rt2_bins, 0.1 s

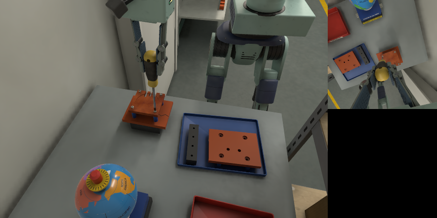R 485 -342 270, 1 -1 -100, -19 -98 1, 31. Base. Camera 902 -241 589, -65 -12 -75, -14 99 -3

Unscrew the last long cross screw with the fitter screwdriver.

0 127 128 126 128 128 128 215 128 128 128
